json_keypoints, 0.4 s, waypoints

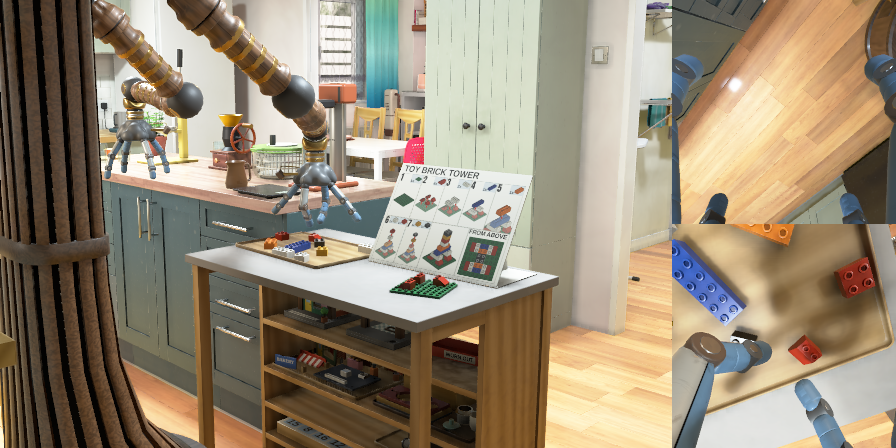R 720 25 77, -1 -1 -100, 93 37 -1, 41, tips 0 -30 179, 146 0 158, 0 30 179, -146 0 158. L 454 676 187, 0 0 -100, 0 -100 0, 195, tips 0 110 179, 110 0 179, 0 -110 179, -110 0 179. Base. Camera -770 -1884 529, 62 76 -19, 77 -64 0
{"right": {"points": [721.8, 26.0, 196.9, 692.0, 14.1, 77.3, 748.9, 36.5, 76.5], "thumb": [0.0, -30.4, 179.0], "index": [145.8, 0.0, 157.9], "middle": [-0.2, 30.3, 179.0], "ring": [-145.6, 0.0, 157.7]}, "left": {"points": [454.3, 675.7, 306.7, 454.1, 567.9, 186.7, 454.1, 783.3, 186.6], "thumb": [0.0, 109.7, 178.8], "index": [109.8, 0.0, 178.8], "middle": [0.0, -109.8, 178.8], "ring": [-109.8, 0.0, 178.8]}, "base": [0.0, 0.0, 0.000]}

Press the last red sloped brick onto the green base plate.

{"right": {"points": [733.5, 49.6, 182.3, 705.7, 38.5, 62.2, 762.6, 60.5, 62.5], "thumb": [0.0, -29.9, 178.3], "index": [145.1, 0.0, 158.1], "middle": [-0.2, 30.2, 179.0], "ring": [-145.3, 0.0, 158.1]}, "left": {"points": [454.1, 675.5, 306.8, 453.9, 567.7, 186.9, 453.9, 783.1, 186.7]}, "base": [0.0, 0.2, 0.000]}
